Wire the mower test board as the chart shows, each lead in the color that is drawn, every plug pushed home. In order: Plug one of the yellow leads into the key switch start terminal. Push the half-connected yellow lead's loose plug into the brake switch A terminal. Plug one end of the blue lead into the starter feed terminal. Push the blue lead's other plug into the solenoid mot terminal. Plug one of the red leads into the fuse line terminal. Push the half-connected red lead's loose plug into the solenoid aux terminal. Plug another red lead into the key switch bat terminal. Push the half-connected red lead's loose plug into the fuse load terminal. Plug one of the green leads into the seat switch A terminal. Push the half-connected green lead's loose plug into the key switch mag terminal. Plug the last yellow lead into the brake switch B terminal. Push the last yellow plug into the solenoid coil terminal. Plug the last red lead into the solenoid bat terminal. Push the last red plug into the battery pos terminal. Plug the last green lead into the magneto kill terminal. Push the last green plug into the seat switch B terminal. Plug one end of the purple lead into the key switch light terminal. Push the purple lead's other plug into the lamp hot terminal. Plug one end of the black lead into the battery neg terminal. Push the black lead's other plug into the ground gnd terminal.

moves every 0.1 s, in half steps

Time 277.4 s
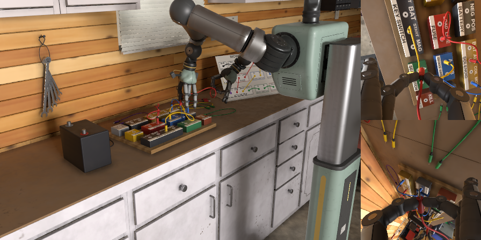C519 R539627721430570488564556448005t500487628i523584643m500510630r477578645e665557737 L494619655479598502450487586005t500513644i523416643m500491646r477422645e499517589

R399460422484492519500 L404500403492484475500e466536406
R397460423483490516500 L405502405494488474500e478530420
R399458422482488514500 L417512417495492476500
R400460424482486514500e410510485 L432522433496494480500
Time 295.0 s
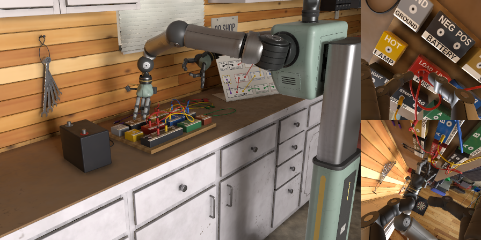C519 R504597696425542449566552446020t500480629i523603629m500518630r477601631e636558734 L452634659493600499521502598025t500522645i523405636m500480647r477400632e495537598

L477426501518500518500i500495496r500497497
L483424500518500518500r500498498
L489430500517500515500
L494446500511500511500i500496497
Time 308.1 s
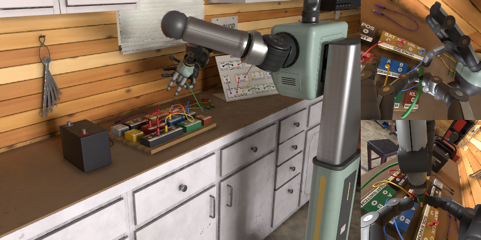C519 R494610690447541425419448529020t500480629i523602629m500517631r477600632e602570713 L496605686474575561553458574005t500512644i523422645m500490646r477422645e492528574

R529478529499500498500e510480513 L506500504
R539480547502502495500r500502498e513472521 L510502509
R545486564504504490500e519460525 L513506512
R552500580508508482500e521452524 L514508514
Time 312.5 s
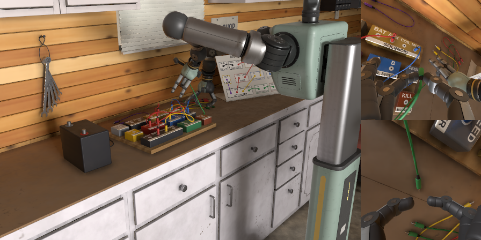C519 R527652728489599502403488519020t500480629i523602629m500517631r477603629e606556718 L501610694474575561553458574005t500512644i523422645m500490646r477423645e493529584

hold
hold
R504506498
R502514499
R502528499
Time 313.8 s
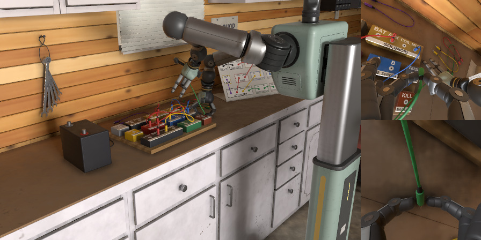C519 R527666728489599502403489519015t500482628i523602629m500515630r477602630e602565715 L501609694474575561553458574005t500512644i523422645m500490646r477423645e493529584

R502502499t500501500i500499501m500497499r500499501
Rt500500502i500501499m500502502r500502498
Rm500500501
Rt500503502m500497501r500501499
Rt500504501m500495500
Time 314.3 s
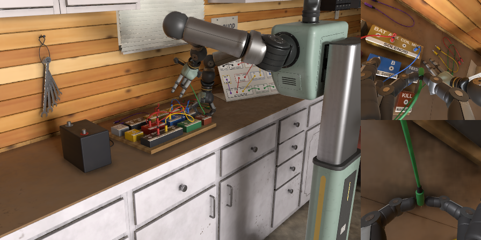C519 R527666729489599502402489519012t500483628i523602629m500514630r477602630e602565714 L501610694474575561553458574005t500512644i523422645m500490646r477423645e493529584

Rt500504501m500495500
Rt500499501m500499500
Rt500501499i500498502m500494496r500498502
Rt500505498i500494505m500489493r500494505
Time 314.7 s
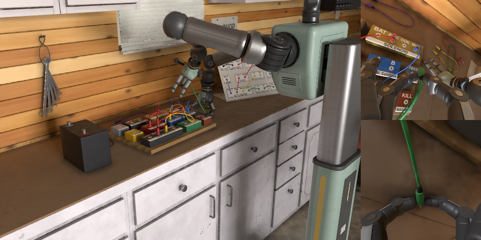C519 R526666729489599502403489519008t500485628i523602629m500511631r477602629e602565714 L501610694474575561553458574005t500512644i523422645m500490646r477423645e493529584

Rt500508496m500486491 L502498499
Ri500494505r500494505
Rt500508497i500494505m500487493r500494505
Ri500493505r500493505
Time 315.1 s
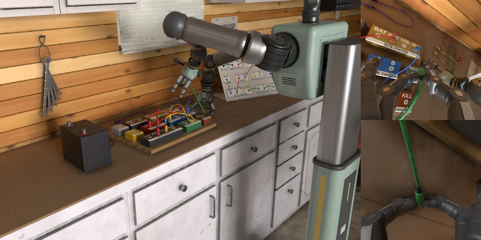C519 R526666729489599502402489519006t500486627i523596634m500510629r477596634e602565714 L501610694474575561553458574005t500512644i523422645m500490646r477423645e493529584

Ri500493505r500493505
Ri500493504
Ri500493504m500486492r500495503 L504498498499498498500
R504494498i500494504 L505498491498492494500
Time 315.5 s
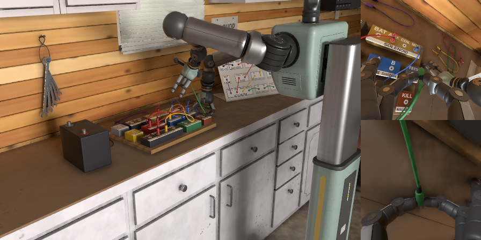C519 R526666729489599502403489519005t500487627i523588640m500510630r477589640e602565714 L501610694474575561553458574005t500512644i523422645m500490646r477423645e493529584

R504486498i500493503r500496502e496490500 L508498482497486488500
R504474498t500508496i500495503r500496502e496482500 L515496468496474476500e502494495
R503464497e499478503 L516496455495462465500e503488490
R502450495498502505500i500497501r500496502 L518496443490450461500
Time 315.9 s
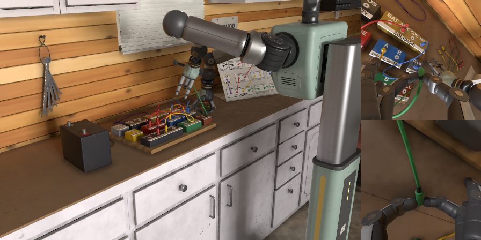C519 R526662728489599502403489519005t500487628i523581644m500510630r477584643e603561716 L503610687477581554530453583005t500512644i523422645m500490646r477423645e494527582

R502442495495504509500i500499500 L517500435486442456500
R501434493490504517500 L514504438481440458500
R500426489484506524500i500499500r500497501 L509510442474440459500
R499418487478510531500 L501518450468444463500
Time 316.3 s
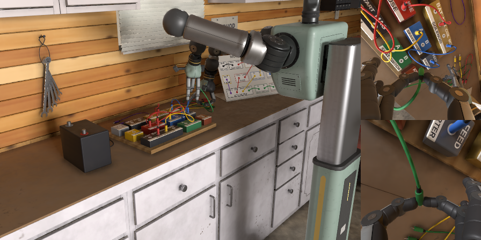C519 R526648726477597496405479524005t500487628i523579644m500510630r477580644e614556724 L506611673485593533476464590005t500512644i523422645m500490646r477423645e494526581

R496414484474510537500 L493528455460448466500e511492547
R498414484473510539500 L486540467461460473500e517488562
R497412482472510537500 L481548480464472480500e516502567
R494412481470508538500 L484560487473484487500
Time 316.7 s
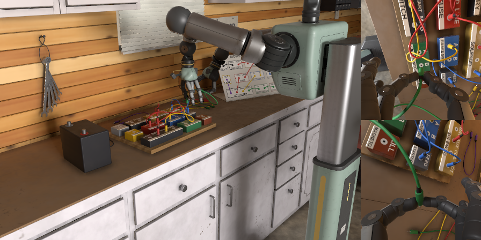C519 R524628723450585481417459537005t500487628i523578645m500510630r477579645e634556734 L503620665500600503444497583005t500512644i523422645m500490646r477423645e496525592

R494416481469508536500e571522516 L489566494484494492500
R495422483472508533500e557516513 L493564494492498497500
R495434483477504529500 L498552496
R498450486482502520500 L500538496m500534479
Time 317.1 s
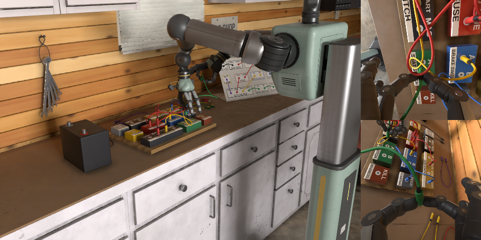C519 R522611719430565469430449551005t500487628i523578645m500510630r477579645e648560737 L501634664504600495441506581005t500512644i523422645m500490646r477423645e496533598

R501468491488502513500 L501522497
R500486496 L502510499
R499496498 L502502499
hold
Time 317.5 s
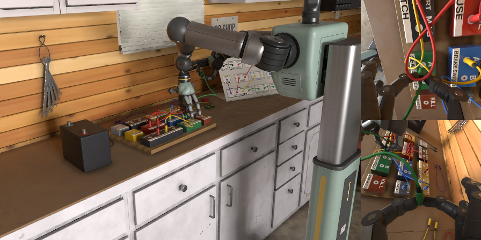C519 R521607718426559467434448554005t500487628i523578645m500510630r477579645e651561737 L501637664503600495442506581005t500512644i523422645m500490646r477423645e496535599

hold
hold
hold
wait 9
L502500499498500501500
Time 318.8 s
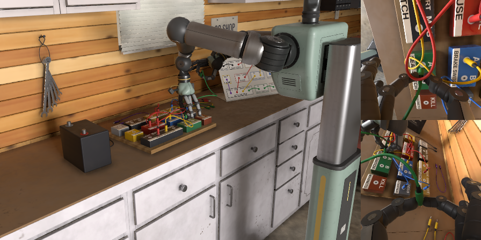C519 R521607718427559466434448554005t500487628i523578645m500510630r477579645e651562737 L501637664503600495442506581005t500512644i523422645m500490646r477423645e496535599

L502502499497500503500
L504504498497500508500
L504504500496500510500
L503506501495500509500
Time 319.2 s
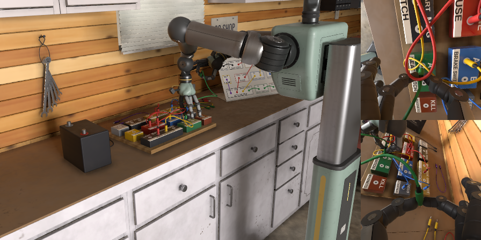C519 R521607718427559466434448554005t500487628i523578645m500510630r477579645e651562737 L501638664499600493441505581005t500512644i523422645m500490646r477423645e498535602

L502508499496500506500
L501508497498500505500
Rt500508495m500487493r500499500 L501508497
L501508497
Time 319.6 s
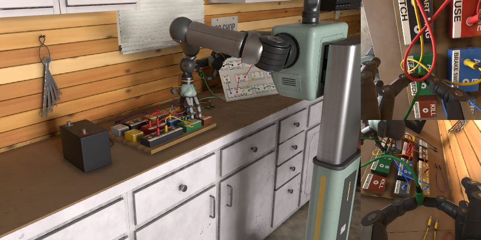C519 R521607718427559466434448554005t500487628i523578645m500510630r477578645e651562737 L501640665495599490441505581005t500512644i523422645m500490646r477423645e499535605

L501508497
L501508497
L501510497
L501510497
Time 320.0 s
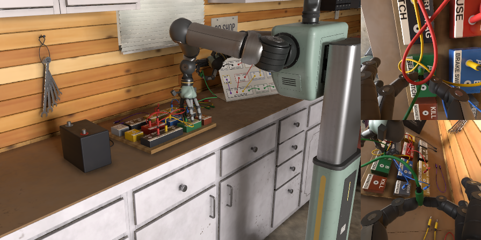C519 R521607718427559466434448554005t500487627i523578645m500510630r477577645e651561737 L501641665495599491441505581005t500512644i523422645m500490646r477423645e498537605

L501512497
L501512497
L500514496
L500516496
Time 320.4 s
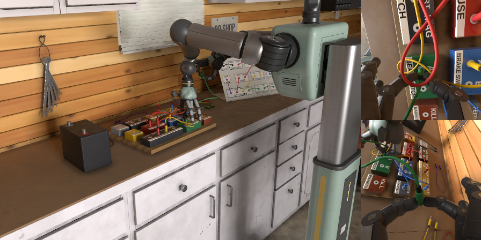C519 R521607718427559466434448554005t500487627i523578645m500510630r477577645e651561737 L501643665495599491441504581005t500512644i523422645m500489646r477423645e498537605

L500516496
L501514497
hold
hold
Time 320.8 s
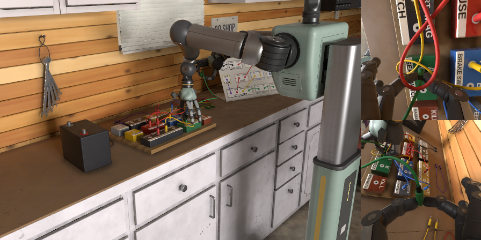C519 R521607718427559466434448554005t500487627i523578645m500510630r477577645e651562737 L501644665495599491441504581005t500512644i523422645m500489646r477423645e498538606

hold
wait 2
R501498497
L501506497t500480490i500498499m500531482r500497499
L501502497t500492496i500488494m500516492r500489495
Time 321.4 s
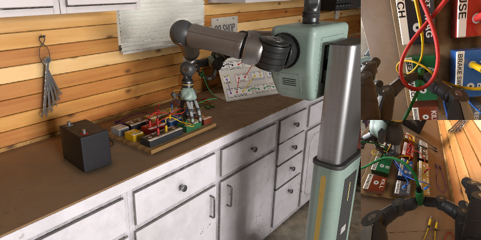C519 R521607718427559466434448554005t500487627i523578645m500510630r477577645e651562737 L501644665495599491441505581005t500512644i523421645m500489646r477421644e498538606

L501498497t500505500i500481488m500498499r500480488
L501496497t500509501i500484490m500491501r500482488
L501494497t500510501i500487491m500490501r500487491
L498492494t500509501i500491493m500491501r500491493
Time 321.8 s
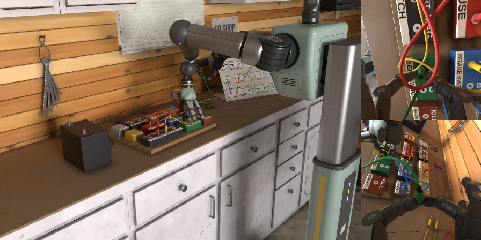C519 R521607718427559466434448554005t500487627i523578645m500510630r477577645e651562737 L501643665495599491441505581021t500520644i523402633m500481646r477401632e498538605

L492486490t500504501i500494495m500497501
L486476486
L480462482m500501500
L475446480502504499500t500499500r500498498e496468476
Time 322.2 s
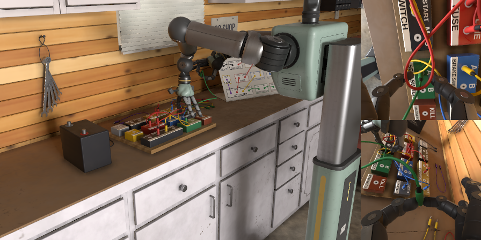C519 R521607718427559466434448554005t500487627i523578645m500510630r477577645e651561737 L497637662495599491442504581025t500522645i523398630m500480647r477399631e497535602

L474430485506512500500e497456467
L476410495511522500500
L486400512517536500500
L493394531524550501500
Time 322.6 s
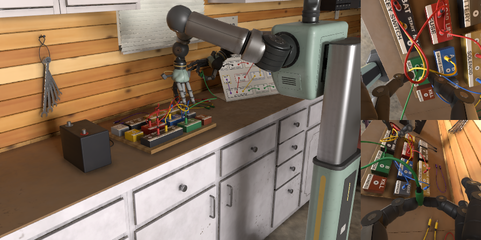C519 R521607718427559466434448554005t500487627i523578645m500510630r477577645e651561737 L493620662494600500456497590024t500522645i523398629m500480647r477399631e497524591

L502398547530558505500
L512402560533564508500
L520412570534566514500e510470477
L528424579534564519500
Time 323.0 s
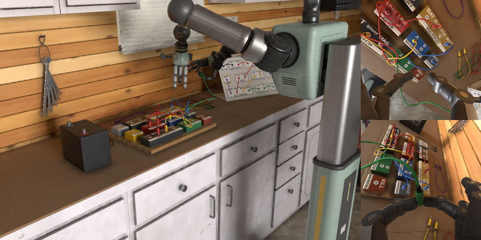C519 R521607718427559466434448554005t500487627i523578645m500510630r477577645e651561737 L496597678494595530509471595024t500522645i523398629m500480647r477399631e498516582

L534434590535562522500
L541448596534560525500
L546462598533556528500
L550476601531550528500
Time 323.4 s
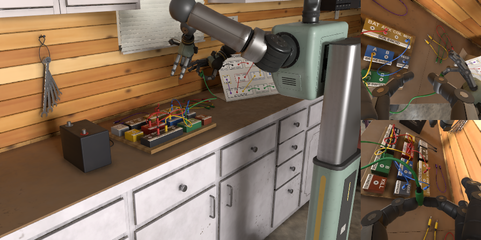C519 R521607718427559466434448554005t500487627i523578645m500510630r477577645e651561737 L505586700495584554554457572024t500522645i523398629m500480647r477399631e499514585

L551492587526542526500e507506545
L548506571522532521500
L539514547517520515500
L529518523510510509500
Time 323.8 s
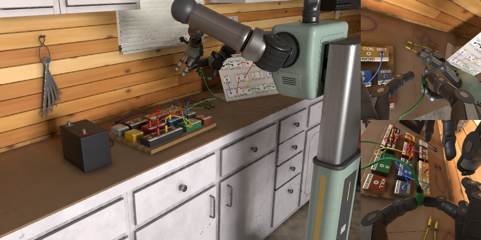C519 R521607718427559466434448554005t500487627i523578645m500510630r477577645e651561737 L514588714497575566574457552024t500522645i523398629m500480647r477399631e501516593

L516514507
L506508500503502501500
L503502497
L501500497500500500500
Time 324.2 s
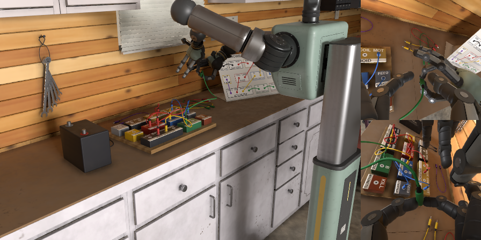C519 R521607718427559466434448554005t500487627i523578645m500510630r477577645e651561737 L515589715497574567575458550024t500522645i523398629m500480647r477399631e500517594

L501498497
hold
L504502498
L506506500498498501500
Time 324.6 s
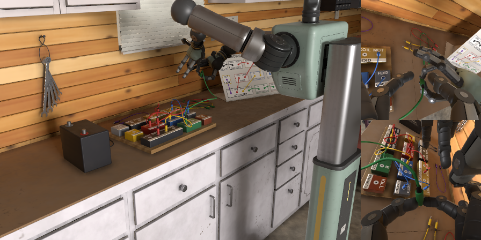C519 R521607718427559466434448554005t500487627i523578645m500510630r477577645e651561737 L516590715497574567575458551024t500522645i523398629m500480647r477399631e501517595

L513514501494498502500
L520522502493498503500
L525528503493498503500
L528530499494498502500
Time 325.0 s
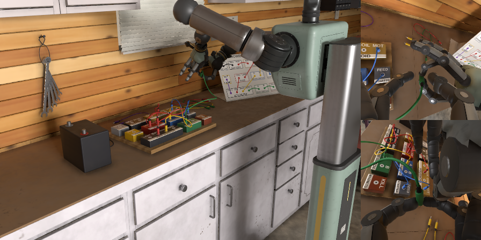C519 R521607718427559466434448554005t500487627i523578645m500510630r477577645e651561737 L520595716494578563575462554024t500522645i523398629m500480647r477399631e503517600

L524526496496498502500
L517522493498498501500m500501500r500498498
L512514493t500498499m500502499
L509510494t500495498i500502502m500508497r500499499
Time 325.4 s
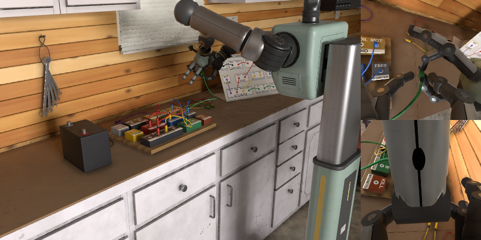C519 R521607718427559466434448554005t500487627i523578645m500510630r477577645e651561737 L523600715493578562575463555022t500521645i523398629m500481646r477400631e503519603

L505504496t500498500i500500499m500502500r500498498
Lt500497499i500501500m500504499r500498498
Lt500493498i500503502m500510497r500501500
Lt500499501i500497498m500500501r500497497
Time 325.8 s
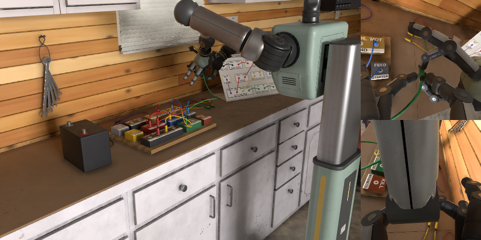C519 R521607718427559466434448554005t500487627i523578645m500510630r477577645e651561737 L524601715493578562575463555010t500516643i523403634m500489644r477402633e503519603

Lt500498501m500501502
Lt500498499i500495495m500503499r500495496
Lt500487495i500499499m500521491r500499499
Lt500478489i500504503m500532481r500503502
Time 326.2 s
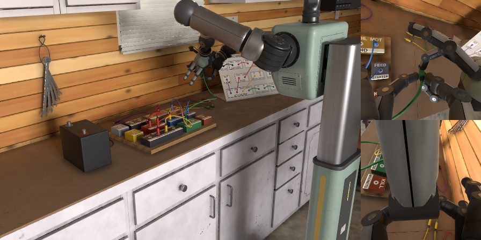C519 R521607718427559466434448554005t500487627i523578645m500510630r477577645e651561737 L523600715493578562575463555007t500515644i523402633m500491645r477401632e503519603

Lt500477489i500505504m500531481r500507505
Li500506504m500530482r500506505
Li500504503r500507505
Lr500507504
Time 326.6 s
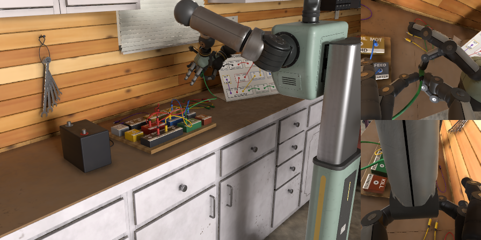C519 R521607718427559466434448554005t500487627i523578645m500510630r477577645e651561737 L524601715493578562575463555005t500513643i523411640m500490645r477407637e503519603

Lm500531481r500506504
Lr500507504
Li500501500r500507504
hold
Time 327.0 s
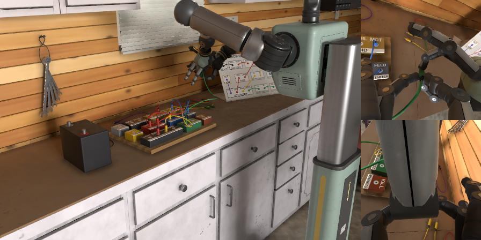C519 R521607718427559466434448554005t500487627i523578645m500510630r477577645e651561737 L524601715493578562575463555005t500513643i523412640m500490645r477417643e503519603

L500496496
L500496494i500504502r500503501
Li500506503r500503501
hold
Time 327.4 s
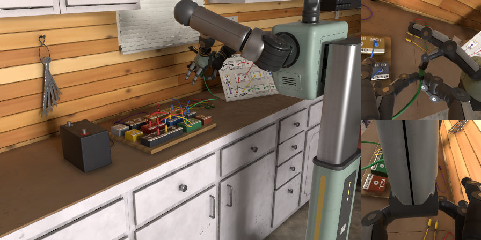C519 R521607718427559466434448554005t500487627i523578645m500510630r477577645e651561737 L523600715493578562575463555005t500513643i523416642m500490645r477421644e503519603

Li500505503r500502501
Rt500507496m500487492 Li500505502
Rt500504498m500493496
Rt500499500m500499500
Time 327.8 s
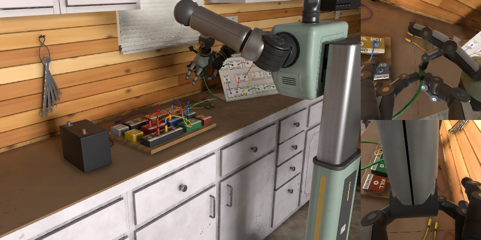C519 R521607718427559466434448554005t500487627i523578645m500510630r477577645e651561737 L523600715493578562575463555005t500513643i523421645m500490645r477422645e503519603

R501500497m500501500
Rt500499500
Rt500499500m500501500
Rt500498500i500502499m500501500r500502499
Rt500494500i500505498m500506499r500505498 L503498497
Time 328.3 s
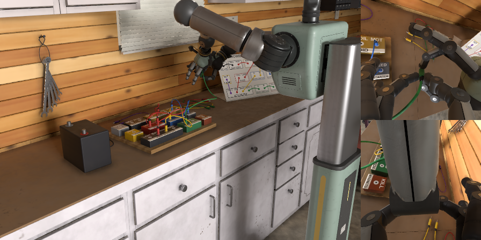C519 R521607718427559466434448554009t500485628i523578645m500512631r477578645e651561737 L523600715493578562575463555005t500513643i523422645m500490645r477422645e503519603

Rt500494501i500514492m500508499r500512494
Rt500496501i500516490m500506500r500514492
Rt500499501i500516490m500502500r500513492
Ri500512492r500512492
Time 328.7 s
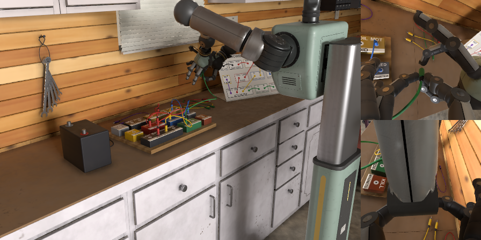C519 R521607718427559466434448554021t500480628i523594636m500519630r477591637e651561737 L524600715493578562575463555005t500513643i523422645m500490645r477422645e503519603

Ri500507494r500509493
R502496499i500503497r500507494
R504496500i500502498
R507496501i500502498 L496500491496496502500
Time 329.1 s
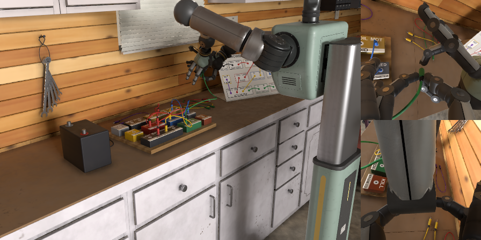C519 R522607718427559466434448554020t500480629i523599633m500518630r477601630e651561737 L523600715493578562575463555005t500513643i523422645m500490645r477422645e503519603

R510494503r500502499 L492502480490488502500
R513492505 L483508464483478505500
R515490509 L473514444474466506500e530472527
R517488510i500503498 L463518424466454507500
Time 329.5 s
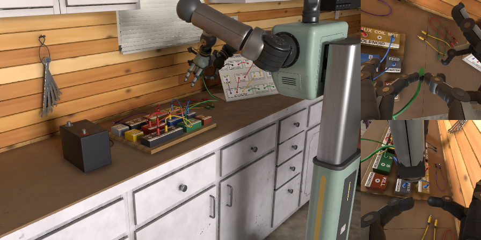C519 R524606720427559466434448554020t500480629i523598634m500518630r477603629e653561737 L519603707482585549565473571005t500513643i523422645m500490645r477422645e507515606

R519486510 L454522409463446509500
R522482511i500504496 L446526399465444504500
R523480514i500503497 L442528394470446499500
R522478517 L441530392475448493500
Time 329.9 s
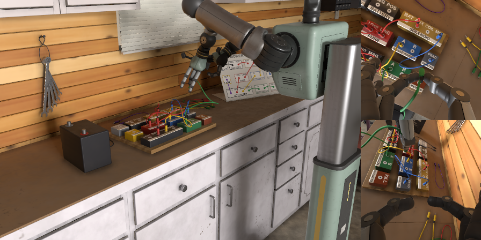C519 R528603723426559466434448554020t500480629i523600631m500518630r477603629e658559737 L509608689467592520537493593005t500513643i523422645m500490645r477422645e510513609

R525476518 L438532389482450483500e468518463
R526478517i500501499 L438530389488456475500
R526480517 L438530391492458469500
R521484513 L445534403497462467500
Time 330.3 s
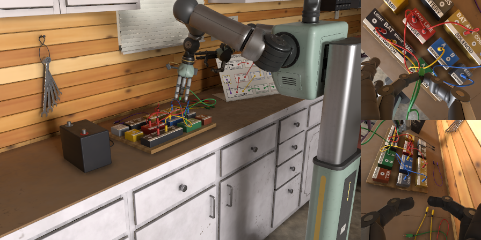C519 R534598728427559466434448554020t500480629i523602629m500518630r477603629e663557737 L494615663481598497498503600005t500513643i523422645m500490645r477422645e501518596

R513488512 L453542418498468468500
R509494505 L467550440499478477500
R505496502 L481556464500486485500
L492558481
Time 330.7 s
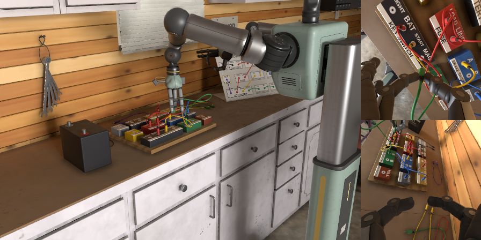C519 R536597730427559466434448554020t500480629i523602629m500518630r477603629e664556737 L487626649500600495480505598005t500513643i523422645m500490645r477422645e494527584

R502498499 L500554494499498498500
L504540498
L502526499
L502514499
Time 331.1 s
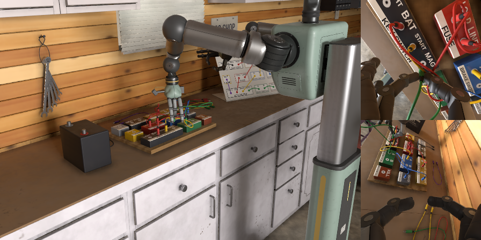C519 R536597730427559466434448554020t500480629i523602629m500518630r477603629e664556737 L486636649501600494480506598005t500513643i523422645m500490645r477422645e493532585

hold
hold
hold
L501498497
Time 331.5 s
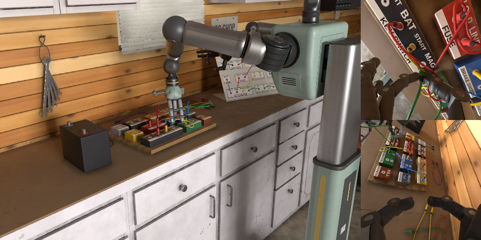C519 R536597730427559466434448554020t500480629i523602629m500518630r477603629e664556737 L486637649501600494480506598005t500513643i523422645m500490645r477422645e493533585

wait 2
L501500497
L501504497503500501500
L501508497
L502508499503500501500e502498504
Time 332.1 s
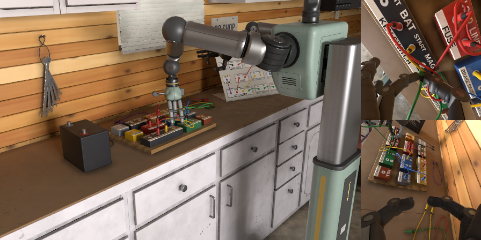C519 R536597730427559466434448554020t500480629i523602629m500518630r477603629e664556737 L486638649501600495480505598005t500513643i523422645m500490645r477422645e492534585

L500508500503500501500e501502508
L502508499e499506503
L501510497502500499500
L501510497
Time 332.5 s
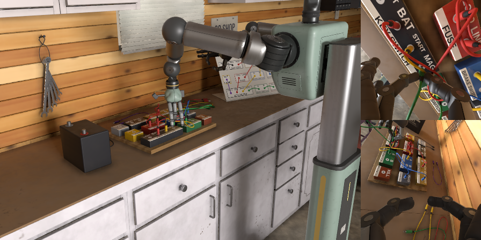C519 R536597730427559466434448554020t500480629i523602629m500518630r477603629e664557737 L486640649501600497480503598005t500513643i523422645m500490645r477422645e492534584

L501508497
L502508499
L502510499
L501512497
